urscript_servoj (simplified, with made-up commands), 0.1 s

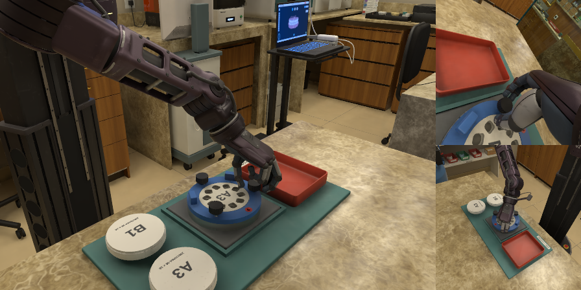R joints 81 40 -117 93 40 -37 71, 548 -140 63, -2 0 -100, 97 25 -2, 33, tips 13 16 104, 20 62 105, 5 62 105, -8 33 54, -18 33 49. Torso joints 787. Base. Camera 699 -678 427, -34 82 -45, 92 39 0
servoj([1.4218, 0.6989, -2.0492, 1.6159, 0.6961, -0.6455, 1.2387])
rq_move(151)
set_thumb([0.013, 0.016, 0.104])
set_index([0.020, 0.062, 0.105])
set_middle([0.005, 0.062, 0.105])
set_ring([-0.008, 0.033, 0.054])
set_little([-0.018, 0.033, 0.049])
set_torso([0.787])
set_base([0.000, 0.000, 0.0000])

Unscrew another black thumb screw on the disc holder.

servoj([1.3324, 0.6357, -1.9088, 1.6493, 0.6028, -1.0687, 1.6611])
rq_move(152)
set_little([-0.018, 0.033, 0.050])
set_torso([0.786])
set_base([0.000, 0.000, -0.0001])
